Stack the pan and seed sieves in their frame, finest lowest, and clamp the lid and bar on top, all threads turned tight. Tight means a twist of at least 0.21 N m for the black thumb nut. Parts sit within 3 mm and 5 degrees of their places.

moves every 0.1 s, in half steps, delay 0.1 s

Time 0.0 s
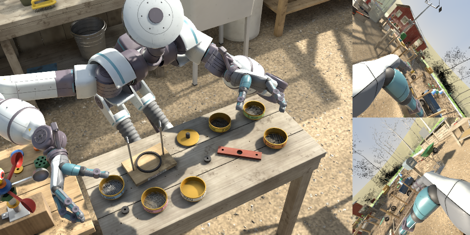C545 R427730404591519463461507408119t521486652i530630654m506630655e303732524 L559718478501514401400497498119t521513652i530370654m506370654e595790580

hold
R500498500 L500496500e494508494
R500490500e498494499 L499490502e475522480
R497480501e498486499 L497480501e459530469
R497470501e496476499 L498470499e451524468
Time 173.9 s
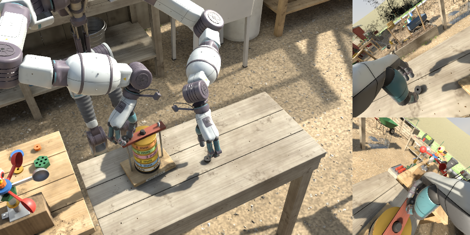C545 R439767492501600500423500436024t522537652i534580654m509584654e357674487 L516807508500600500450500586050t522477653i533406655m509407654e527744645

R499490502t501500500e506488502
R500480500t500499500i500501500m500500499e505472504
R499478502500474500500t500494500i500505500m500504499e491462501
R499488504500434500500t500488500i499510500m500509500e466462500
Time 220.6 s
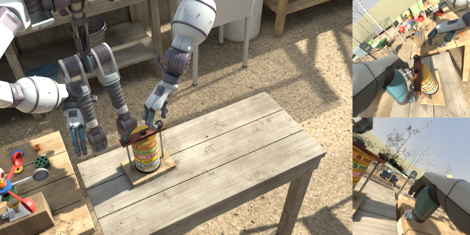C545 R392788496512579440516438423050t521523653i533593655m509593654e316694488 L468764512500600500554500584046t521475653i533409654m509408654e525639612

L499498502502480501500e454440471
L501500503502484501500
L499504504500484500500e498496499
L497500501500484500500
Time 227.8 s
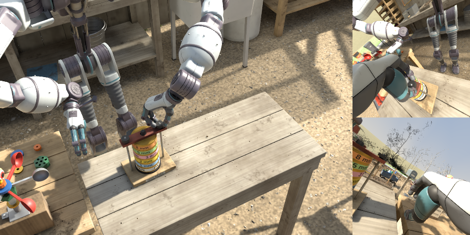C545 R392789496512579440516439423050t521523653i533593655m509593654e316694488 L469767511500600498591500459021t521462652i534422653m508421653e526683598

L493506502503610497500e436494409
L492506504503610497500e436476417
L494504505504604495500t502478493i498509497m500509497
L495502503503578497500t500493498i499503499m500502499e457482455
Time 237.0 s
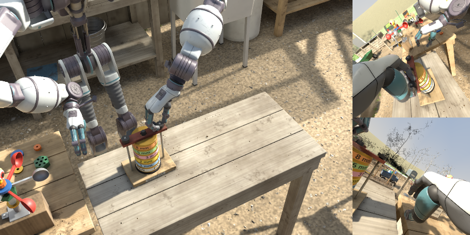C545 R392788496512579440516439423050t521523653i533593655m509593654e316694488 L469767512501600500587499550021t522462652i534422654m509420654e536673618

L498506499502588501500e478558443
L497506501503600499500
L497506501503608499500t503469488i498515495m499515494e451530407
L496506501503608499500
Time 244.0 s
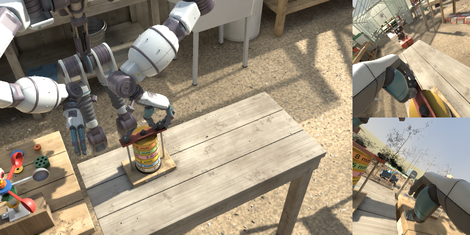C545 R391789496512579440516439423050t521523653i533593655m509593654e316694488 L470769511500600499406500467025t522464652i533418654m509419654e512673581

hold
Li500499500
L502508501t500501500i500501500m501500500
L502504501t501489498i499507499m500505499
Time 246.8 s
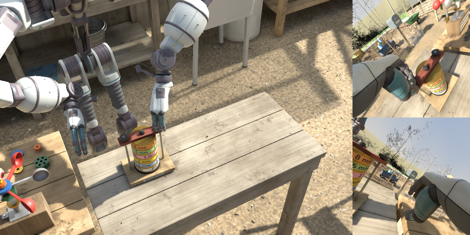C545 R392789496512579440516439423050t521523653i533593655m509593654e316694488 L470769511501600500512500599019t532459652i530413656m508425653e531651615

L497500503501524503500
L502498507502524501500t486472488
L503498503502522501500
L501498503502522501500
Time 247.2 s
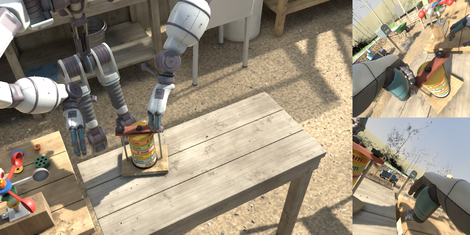C545 R391788496512579440516439423050t521523653i533593655m509593654e316694488 L469769511501600499528501596020t527459652i533415656m508422654e528646613

L500498500502522501500e456438466
L499498502502522501500t489472488m500512495e456442466
L499498502502522501500e458450466
L502498501500522500500
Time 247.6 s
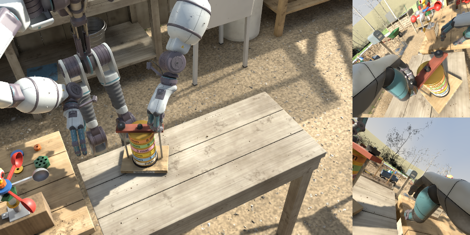C545 R391789496512579440516439423050t521523653i533593655m509593654e316694488 L469769511500600500540500591020t526459652i532415656m508423653e523639609

L502498501500520500500t488471488e501504498
L495498503501516498500
Lt492470487i498524491e526534518
Le517520514
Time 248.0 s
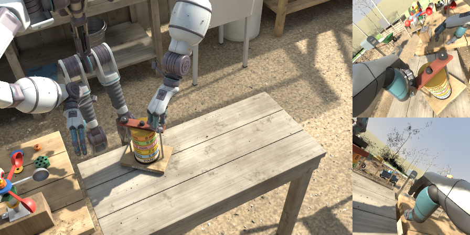C545 R392789496512579440516439423050t521523653i533593655m509593654e316694488 L470769511500600500550500587020t522460652i533417655m508422654e522638607

hold
hold
L497502503502520501500e559590545
L499504502502536501500
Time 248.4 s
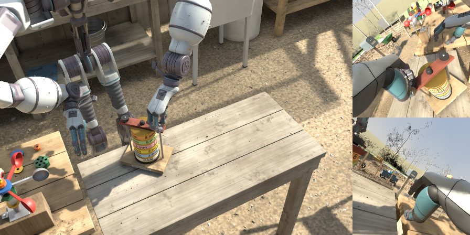C545 R392789496512579440516439423050t521523653i533593655m509593654e316694488 L470769511501600500551500586020t521461652i534418655m508422654e525642609

L508504509502532501500
hold
L500504506503508499500t503475490i497525491
L499506504
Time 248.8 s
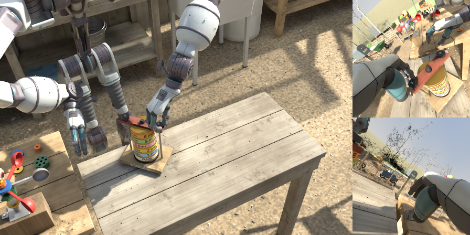C545 R392788496512579440516439423050t521523653i533593655m509593654e316694488 L470769511499600499564501577016t513457650i534416655m509425653e533656616

Lt506475491i497526491m500509496
hold
Lt507476491i497524492
L500504508503496499500t502488497i498512497m499504499
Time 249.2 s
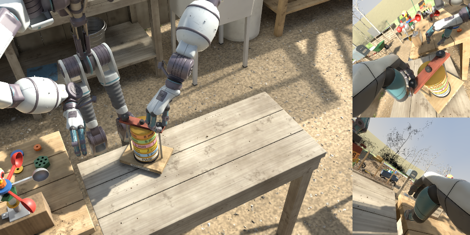C545 R392789496512579440516439423050t521523653i533593655m509593654e316694488 L470769510499600499564501577016t514457651i535416655m509425653e533657616

L500504508503482499500t499500500i499500500m499500500e486466490
L498502508503480499500i500499500m500499500e488468492
Lt500501500e498492499
L500490506t501501500i500499500m500501499e509512513
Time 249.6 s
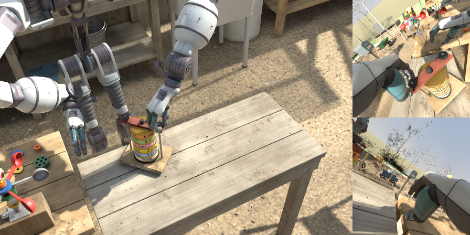C545 R391789496512579440516439423050t521523653i533593655m509593654e316694488 L469769511500600499556501583020t511459651i534416655m509422654e532653615

L500472506t501501500i500498500m500500499e515516526
L499466504t502506500i500495500m500495499e513512525
L499484504t505512501i499493499m500490500
Lt506515502i499491500m500487502
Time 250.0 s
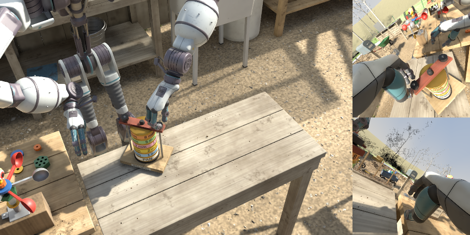C545 R392789496512579440516439423050t521523653i533593655m509593654e316694488 L470764512500600500556500583026t513462651i535412655m509420653e534655619

Lt506512502i499494500m500490502
Lt504507501i500498500m500494501
Li500501500
hold
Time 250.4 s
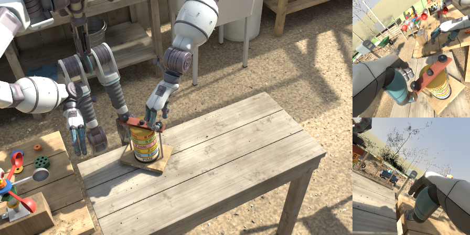C545 R392789496512579440516439423050t521523653i533593655m509593654e316694488 L469764511500600500556500583049t520476653i534406655m509407655e534655619

L501498503t501501501i500501500
hold
Lt501501500
hold
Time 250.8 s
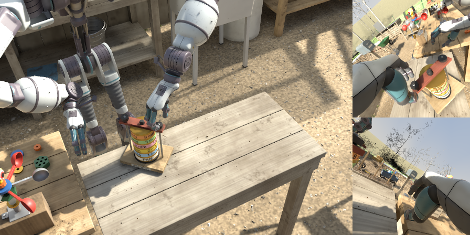C545 R392789496512579440516439423050t521523653i533593655m509593654e316694488 L470764512500600500556500583050t521477653i534407655m509407654e534655620

hold
L500500500500496500500t500502500i500499500m500498500e500502500
L497500501500492500500t500504500i500496500m500496500e501504503
L497502501500488500500e503506503
L496502501500482500500e506512506
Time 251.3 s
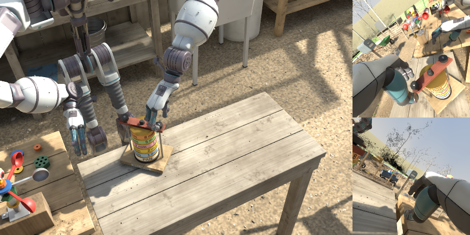C545 R392788496512579440516439423050t521523653i533593655m509593654e316694488 L469764512500600500553500585055t521480653i534405655m509404655e534656620

L496504501500480500500e510522509
L496502501500478500500
L497506501500480500500
L496512501500484500500
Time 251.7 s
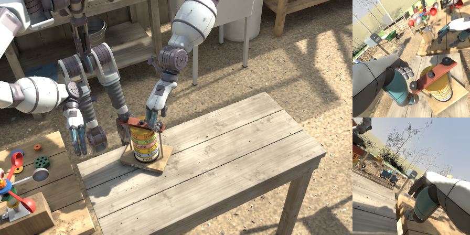C545 R392788496512579440516439423050t521523653i533593655m509593654e316694488 L469765512500600500539500592058t521481653i534403655m509403655e536659621

L496524501500490500500
L497532501t500497500i500502500m500502500e502522494
L502534501t500494500i500506500m500505500e500518494
L503524499t500491500i500509500m500509500e499514496
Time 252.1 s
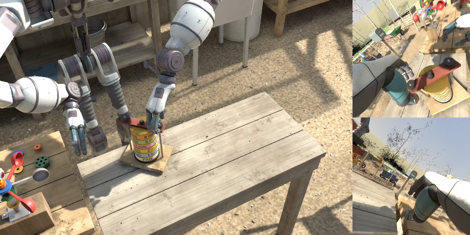C545 R392789496512579440516439423050t521523653i533593655m509593654e316694488 L468770512500600500533500594056t521480653i534404655m509404655e536664620

L500516500t500489500i500511500m500510500e501510498
L497506501t500491500i500506500m500505500
Lt500497500i500501500m500499500
Lt500498500i500499499m500499499
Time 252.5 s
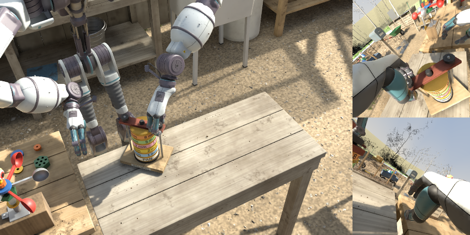C545 R392789496512579440516439423050t521523653i533593655m509593654e316694488 L468772512500600500533500594036t521469653i534412655m509412655e536665620

Lt501495499i499506499m500505499
Lt502481495i499514497m499512497
Lt503469489i498521495m499519494
Lt504466487i498522494m499519493
Lm499519493
Lt503467488
Lt503470490i498520495m499517494
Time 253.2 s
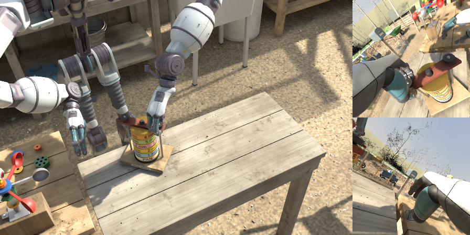C545 R392789496512579440516439423050t521523653i533593655m509593654e316694488 L468773512500600500533500594032t522466653i534414655m509414654e536665620

Lt502473491i498518495m500515495
Lt502478493i498515496m500512496
L499500502500496500500t501481495i498513497m500510497
L499500502500492500500t501483495i498512497m499509497
L501500503500484500500t501484496i499511497
L501500503500478500500i499511498
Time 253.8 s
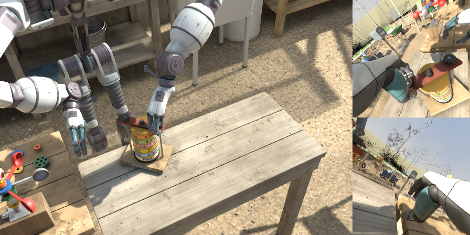C545 R392789496512579440516439423050t521523653i533593655m509593654e316694488 L468773512500600500531500595032t521467653i534414655m509414654e536666620

L501500504500472500500t503480494i499512497m499511496
L503500503500470500500t505477493i498513497m499513496e505524506
L503500503500468500500i498512497
L503500503500468500500t508477494
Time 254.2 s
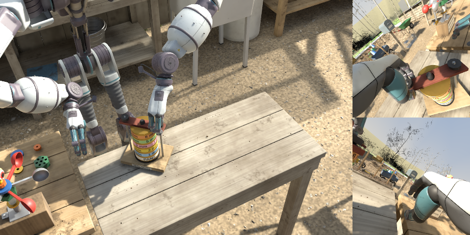C545 R391789496512579440516439423050t521523653i533593655m509593654e316694488 L468772512500600500511500599032t517467652i534417654m509413655e538672622

L501500503500466500500t510476494
L501500503500466500500e499516491
L501500503500466500500t512478495i498508498
L501500503500466500500t514480495i499506498m498513495
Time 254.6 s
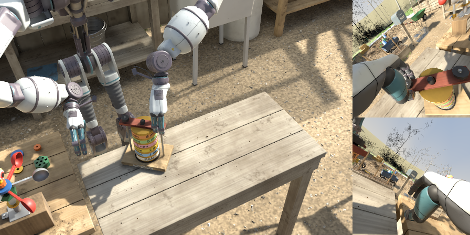C545 R392789496512579440516439423050t521523653i533593655m509593654e316694488 L469772513500600500489500599032t514468652i534419654m510411655e538676621

L501502504500466500500t515481496i499504499m498513496
L501502503500466500500t517481496i499503499e493508477
L499502502501464498500t517480495m498515495
L499502502503464499500t518478495i499505499m498517495
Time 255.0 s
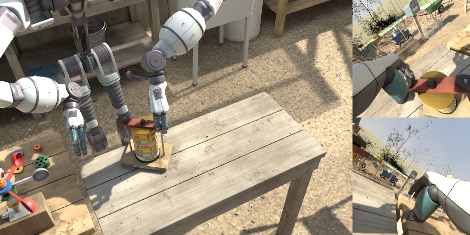C545 R392789496512579440516439423050t521523653i533593655m509593654e316694488 L469772513499600499468501595035t513469652i533419654m511408656e537678618

L495502503502466501500t518474493i499507498m498521493
L491502501500470500500t515471491i498514496
L492500500500478500500t515473492m500512496
L490500497500484500500t516475493m500510497
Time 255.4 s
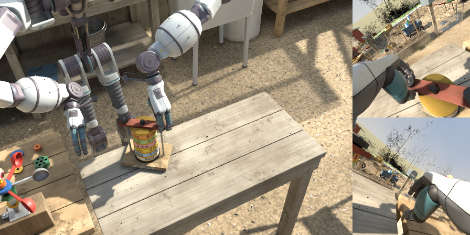C545 R392789497512579440516439423050t521523653i533593655m509593654e316694488 L470772514500600499449500586030t516467652i535415655m508417653e535681614

L492502498t517476494m500509497
L494502498t518478494i496513496m500508497
Lt517480496i496512497m500507498
Lt516482496i496511497m500506498
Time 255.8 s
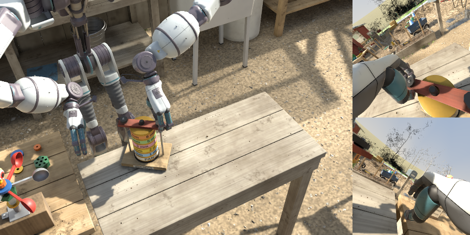C545 R392788496512579440516439423050t521523653i533593655m509593654e316694488 L470772515500600500445500584030t515467652i536415655m508417653e535681614

Lt516483496
Lt515484496m500505498
Lt515484497m500505499
hold
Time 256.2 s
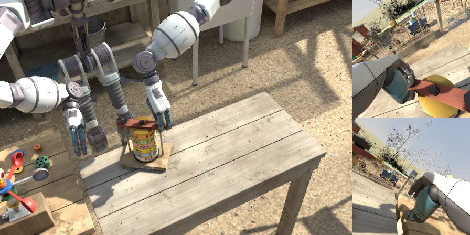C545 R392789496512579440516439423050t521523653i533593655m509593654e316694488 L469772514500600500445500584031t516468652i535415655m508417653e535681614

Lt517480495i496512497m500506498
hold
Lt516480495m500505498
hold
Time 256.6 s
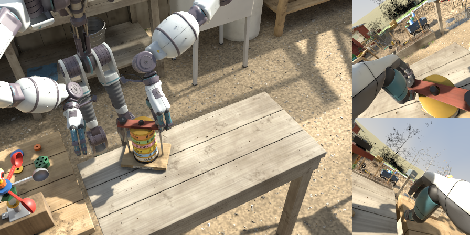C545 R392788496512579440516439423050t521523653i533593655m509593654e316694488 L469772515500600500445500584031t516468652i534415655m508418653e535681613

hold
hold
hold
Lt516479495i497513497
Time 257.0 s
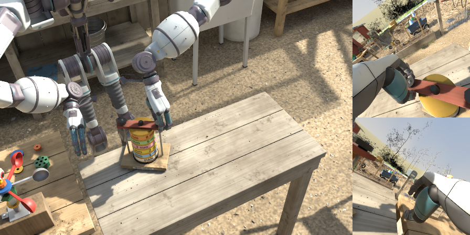C545 R392788496512579440516439423050t521523653i533593655m509593654e316694488 L469772514500600500445500584032t517468652i534415655m508418653e535681613

hold
hold
hold
hold
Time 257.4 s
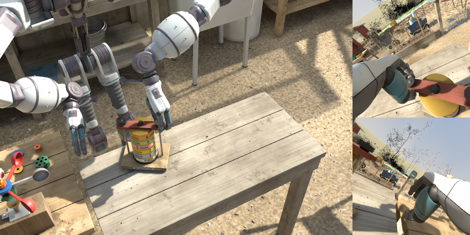C545 R392788496512579440516439423050t521523653i533593655m509593654e316694488 L469772514500600500445500584032t518468653i534414655m508418653e535681613

Lt514480495m500504499
hold
hold
hold
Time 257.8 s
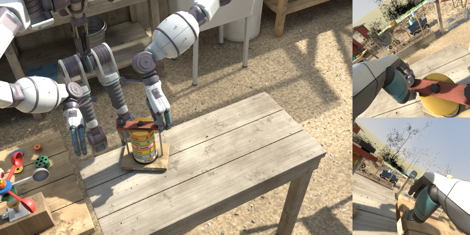C545 R392788496512579440516439423050t521523653i533593655m509593654e316694488 L469772514500600500445500584032t519468653i534414655m508418653e535681613

Lt513481496m500503499
hold
hold
Lt512482496i498512497m501502499
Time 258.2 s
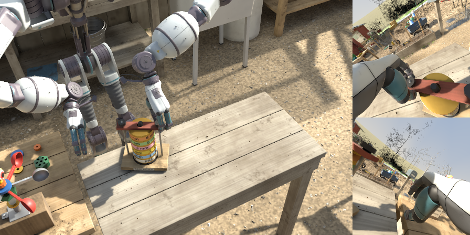C545 R392788496512579440516439423050t521523653i533593655m509593654e316694488 L469772514500600500445500584032t519468653i534414655m507418653e535681613

hold
Lt511483496
hold
hold
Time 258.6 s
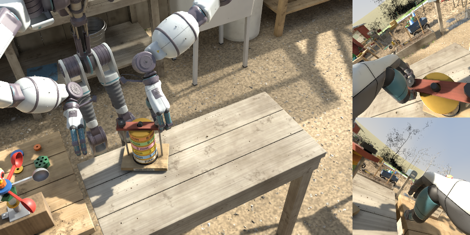C545 R392789496512579440516439423050t521523653i533593655m509593654e316694488 L469772514500600500445500583032t520468653i534414655m508418653e535681613

hold
hold
hold
hold
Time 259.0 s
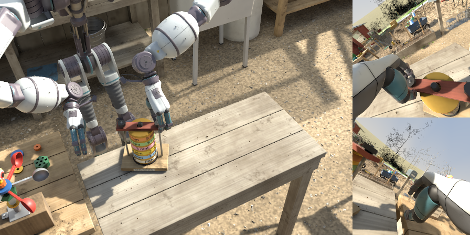C545 R392789496512579440516439423050t521523653i533593655m509593654e316694488 L469772514500600500445500583032t520468653i534414655m508418653e535681613

hold
hold
hold
Rt500502500i500496499m500498500 Lt507489498i498508498m500501500
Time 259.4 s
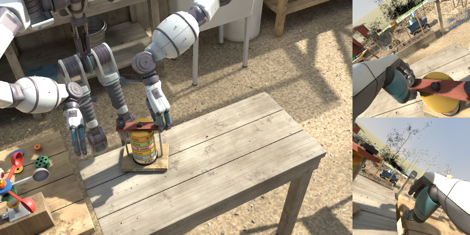C545 R392788496512579440516439423050t521523653i533593655m509593654e316694488 L469772514500600500445500584032t521468653i534414655m508418653e535681613

Rt500505500i500493499m500494500 Lt501497500i499502500
Rt500509500i500490500m500491500 Lt500501500i500499500m500499500
Rt500511500i500489500m500489500
Rt500510500i500489500m500489500 Lt500501500i500499500m500498500
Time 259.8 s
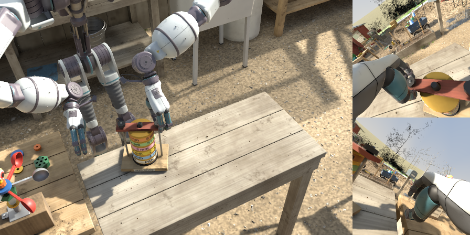C545 R392789496512579440516439423036t521529653i533585655m509586654e316694488 L469772514500600500445500583034t520470653i534413655m508418654e535681613

Rt500509500m500489500
Rt500508500i500495500m500495500 Lt501503500i500497500m500496500
Rt500502500i500496500m500496500 Lt501508499i499493499m500491500
Rt500503500 Lt502512500i499490499m501489501
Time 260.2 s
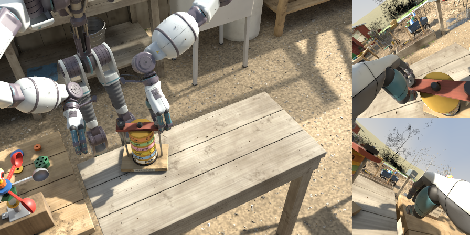C545 R392789496512579440516439423014t521540653i533575654m509575655e316694488 L469772514500600500444500583039t520472653i534410655m508414654e535681613

Rt501504499i500498499m500496499 Lt501511500i499491500m501488501
Rt500499500i501500500m500499500 Lt500506500i500495500
Rt500501500i500500501 Lt500502500
Rt501508498i499496499m500496498
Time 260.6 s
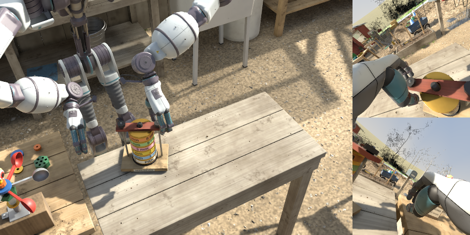C545 R392789496512579440516439423010t522542653i534573654m509573654e316694488 L469772514500600500444500583062t521483653i534401655m509401655e535681613

Rt500499500i499500500m500501500
Rt500499501i500501500
hold
R501500503
